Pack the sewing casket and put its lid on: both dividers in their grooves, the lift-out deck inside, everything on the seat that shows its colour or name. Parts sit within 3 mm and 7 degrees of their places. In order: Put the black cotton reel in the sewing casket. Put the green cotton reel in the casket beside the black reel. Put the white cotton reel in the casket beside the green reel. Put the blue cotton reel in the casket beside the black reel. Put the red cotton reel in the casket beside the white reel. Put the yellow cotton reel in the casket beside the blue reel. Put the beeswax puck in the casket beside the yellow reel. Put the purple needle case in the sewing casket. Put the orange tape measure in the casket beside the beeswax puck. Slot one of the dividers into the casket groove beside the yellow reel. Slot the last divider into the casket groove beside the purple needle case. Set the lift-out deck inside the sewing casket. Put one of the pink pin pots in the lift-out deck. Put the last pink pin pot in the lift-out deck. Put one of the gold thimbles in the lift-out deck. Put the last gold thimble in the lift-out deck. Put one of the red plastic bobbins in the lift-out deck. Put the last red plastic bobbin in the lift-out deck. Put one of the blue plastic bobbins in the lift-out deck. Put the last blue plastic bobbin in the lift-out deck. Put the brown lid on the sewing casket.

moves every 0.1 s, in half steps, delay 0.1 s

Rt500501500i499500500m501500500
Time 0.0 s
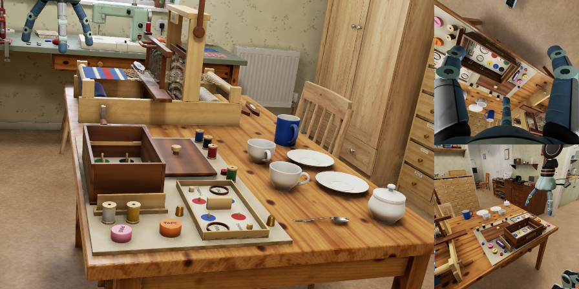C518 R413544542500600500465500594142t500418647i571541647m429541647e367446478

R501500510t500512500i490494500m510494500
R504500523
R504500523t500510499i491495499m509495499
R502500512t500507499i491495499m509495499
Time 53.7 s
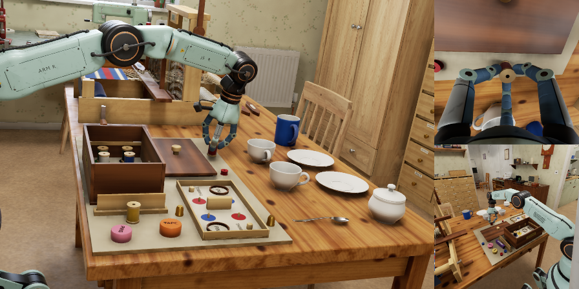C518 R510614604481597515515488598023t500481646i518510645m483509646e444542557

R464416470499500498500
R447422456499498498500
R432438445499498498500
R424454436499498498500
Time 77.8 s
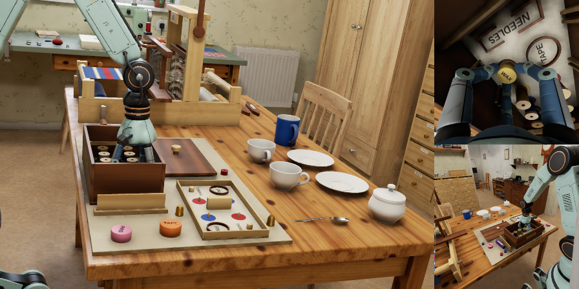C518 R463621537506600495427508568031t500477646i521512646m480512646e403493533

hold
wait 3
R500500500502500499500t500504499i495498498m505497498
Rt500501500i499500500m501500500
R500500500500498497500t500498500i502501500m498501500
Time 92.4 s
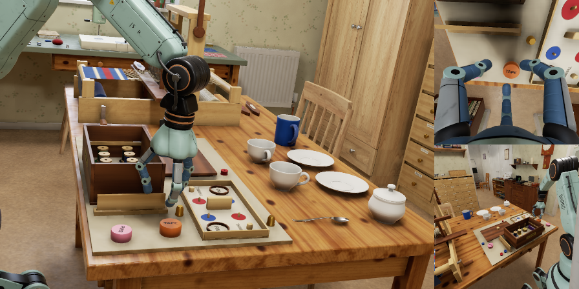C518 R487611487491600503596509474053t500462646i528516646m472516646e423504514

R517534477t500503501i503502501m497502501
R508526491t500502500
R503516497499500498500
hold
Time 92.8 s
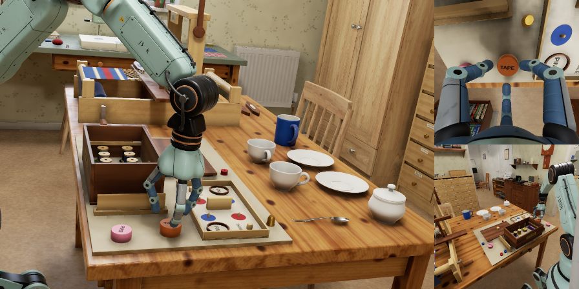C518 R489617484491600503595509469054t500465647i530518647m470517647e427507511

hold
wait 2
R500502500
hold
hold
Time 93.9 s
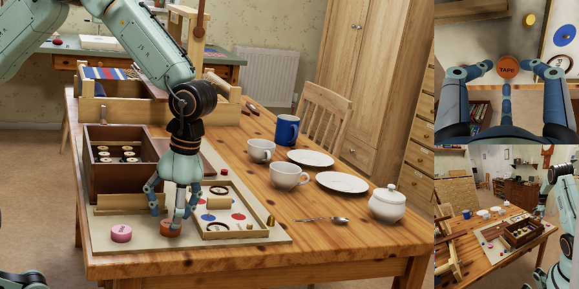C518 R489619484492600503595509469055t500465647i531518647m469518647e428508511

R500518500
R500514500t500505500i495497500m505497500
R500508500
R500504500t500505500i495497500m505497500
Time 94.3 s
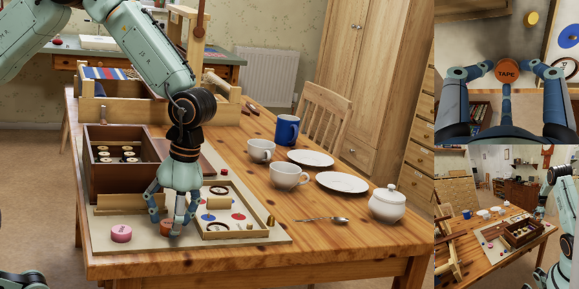C518 R489622484492600503595509469048t500468647i528516647m472516647e429509511

R500502500t500503499i496497498m505498498
Rt500510497i487492495m513492495
Rt500516494i480488491m520488491
Rt500516494i480489491
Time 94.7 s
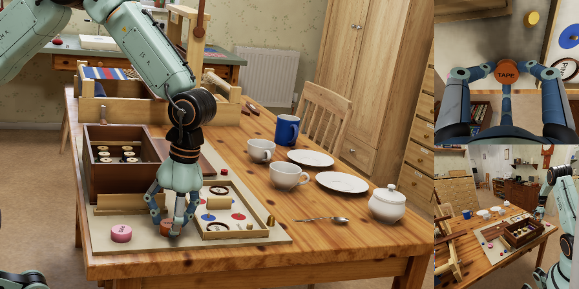C518 R489623484492600503595509469040t500471646i524514646m476514646e429509511

Ri482490492m518490492
Rt500513495i484491493m516491493
R498496501t500512496i485491494m515492494
R497478503i486492494m514492494
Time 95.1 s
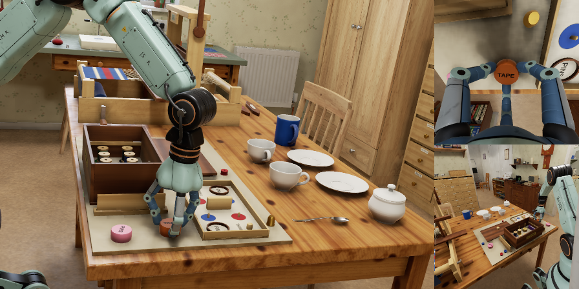C518 R489622484492600503595509469040t500471646i524514646m476514646e429509511

R494456508
R481436521500504500500t500511496
R466424537500508500500
R455426552500512500500
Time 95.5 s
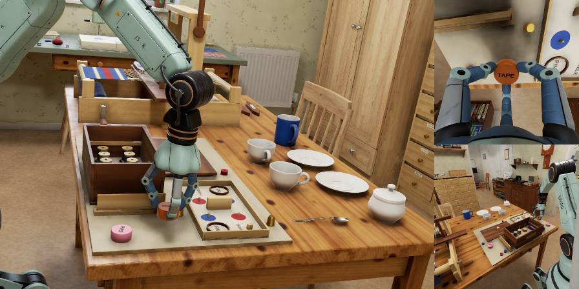C518 R485610489492600503594508466040t500471646i524514646m476514646e421502515

R445436562498516501500
R441448566498518501500
R436456570500520500500
R436462570502520499500
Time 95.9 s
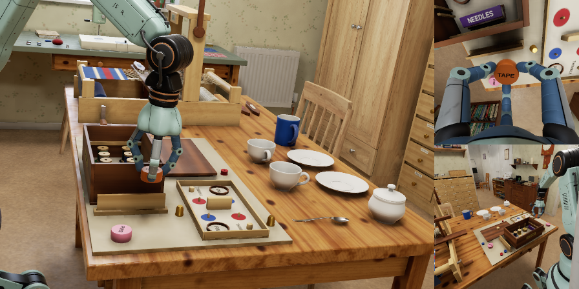C518 R472598503493600503589507454040t500471646i524514646m476514646e404492524

R436466573500520500500
R434474574500520500500
R433488575500520500500
R434512574500520500500
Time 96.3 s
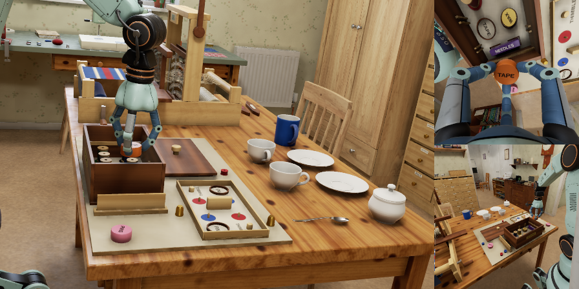C518 R458593519495600503581506441040t500471646i524514646m476514646e387487529

R439538567500518500500
R455566552503516500500i487492495m513492495
R470584536503512500500
R484582519
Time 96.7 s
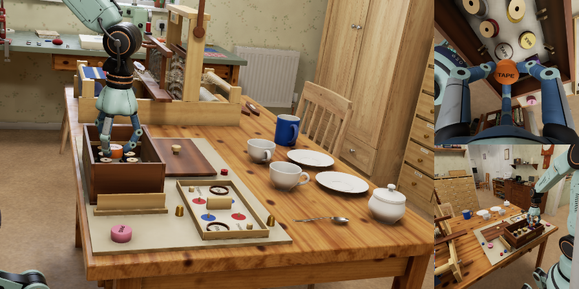C518 R448606531496600504573506432040t500471646i524514646m476514646e385486529

R492566509
R495548504
R498532501
R500518500m512492495
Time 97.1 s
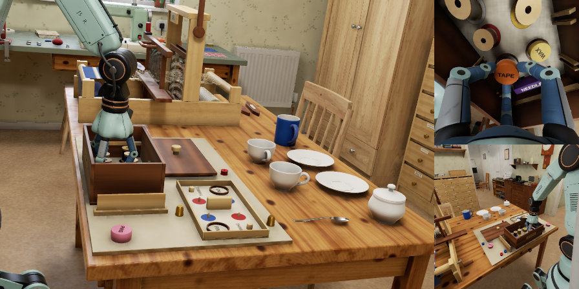C518 R447617532495600504573506432040t500471646i524514646m476514646e393489530

R502508499
hold
R500500500
hold
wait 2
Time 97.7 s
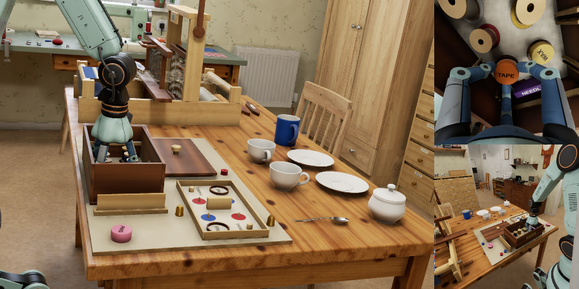C518 R447618532496600504573506432040t500471646i524514646m476514646e394489530

R499502498501502502500
R499504498
R502506499500500503500
R500510500
R500510500
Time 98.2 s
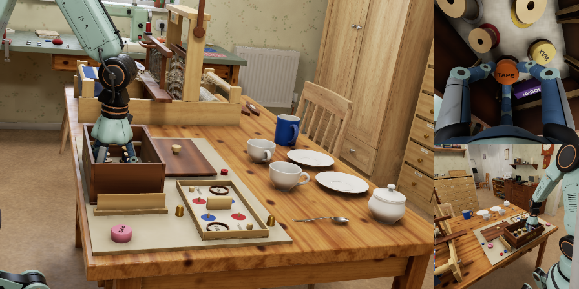C518 R447619532494600504573507432040t500471646i524514646m476514646e396489530

R500508500
R500506500
hold
hold
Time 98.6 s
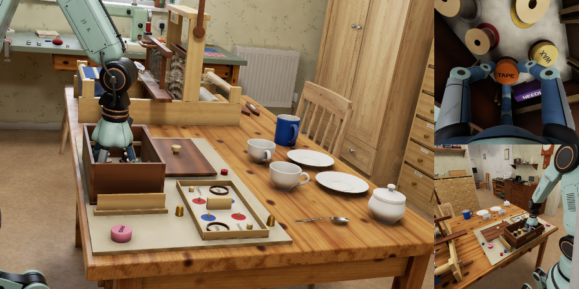C518 R447621532494600504573507432040t500471646i524514646m476514646e397490530

hold
R499500498504500502500t500505499i494496498m506496498
R499500498510500502500t500501500i499500500m501500500
R497500497515498503500t500498500i502501500m498501500
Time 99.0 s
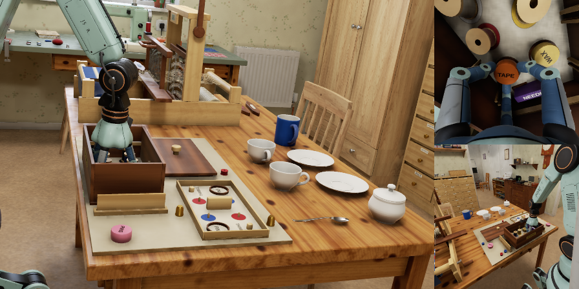C518 R447621532493599508573510432042t500470646i525514646m475514646e397490530

R497500497518496503500t500496500i504502500m497502500
R499500498513498502500m497502500
R500500500
Ri502501500m497501500
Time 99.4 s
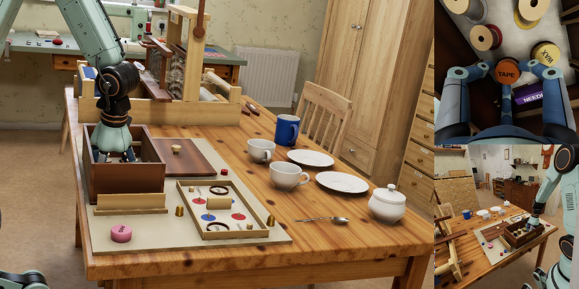C518 R446621532492598516573517434049t500467646i528516646m472516646e398490529

Rt500499500i502501500m498501500
hold
Rt500499500
hold
R500494500
R500486500
R500472500
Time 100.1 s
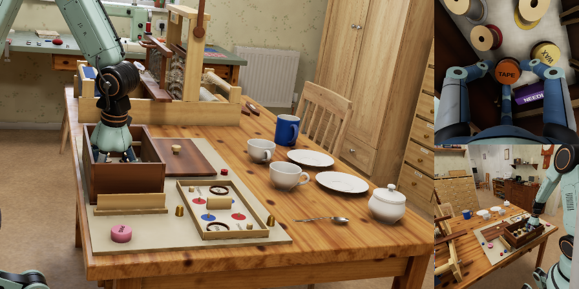C518 R446620532492598516573517434053t500466646i530517646m470517646e397490529

R499460498
R502442496500504500500
R505428490498512501500t500505500i495497500m505497500
R511426482494534505500t500512500i490494500m510494500
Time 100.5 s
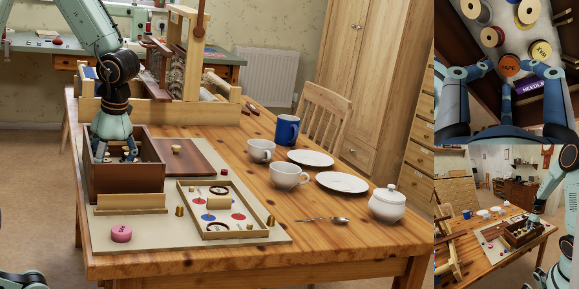C518 R447609531492598516572517432053t500466646i530517646m470517646e388487529

R519432473491554508500i490494500m510494500
R524446466490564506500t500503499i496498499m504498499
R527458461488566505500t500511495i485491493m515492493
R529470457488566505500t500504499i495497498m505497498
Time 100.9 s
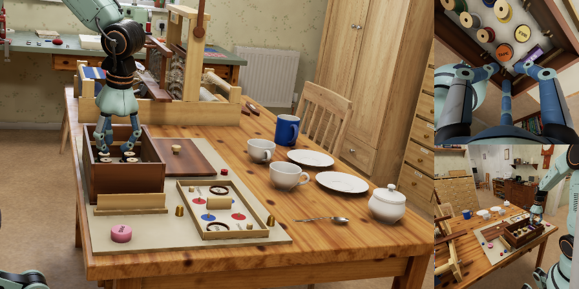C518 R451596525494599513539514409031t500476646i521512646m479512646e383486529

R532478454490566503500t500513496i484491493m516491493
R532486454490566503500t500518491i479488486m522488486
R534494453490566501500t500499501i501500501m499500501
R534508453490566501500t500489505i512508507m488508507
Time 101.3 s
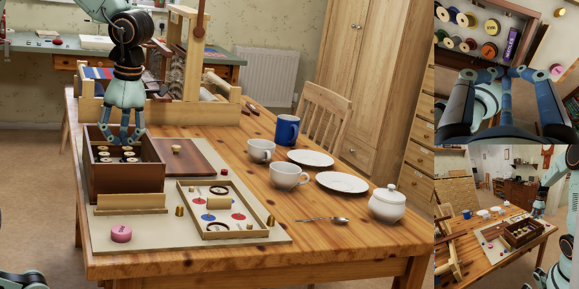C518 R458591515496600508490507401000t500491640i506502639m494502639e387487529

R532524454492566499500
R527544461490566498500t500494503
R519558470490562498500
R513564481493544498500
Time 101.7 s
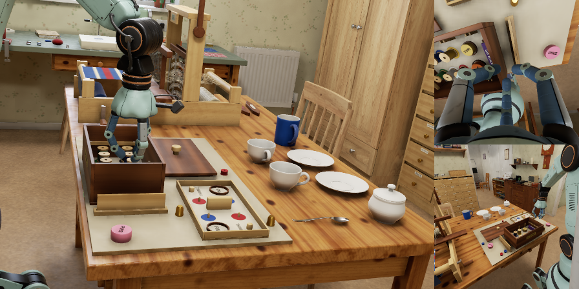C518 R464598505499600502445501417024t500479646i517510646m483510646e396489526

R508562491497524497500
R503548497499510498500
R500532500
R500516500
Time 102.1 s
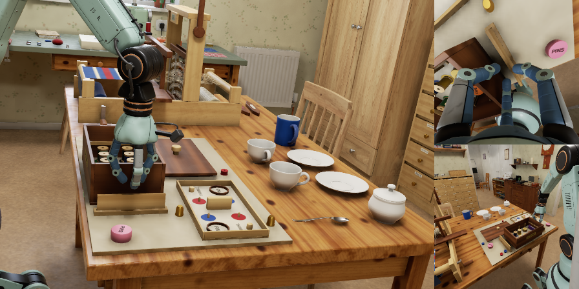C518 R465610503499600500431500427026t500478647i518511646m482511646e403492524

R500508500
R500504500
hold
hold
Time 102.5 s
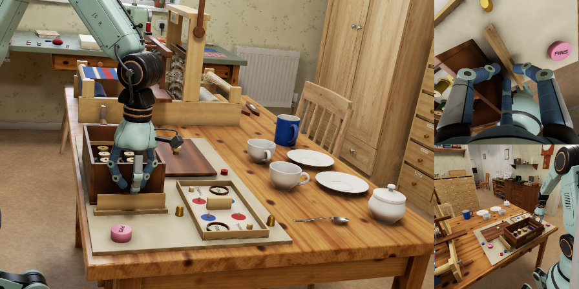C518 R465612503500600500432500427026t500478647i518511646m482511646e403492524

hold
R498506501
R498512501
R498518501
R500520500
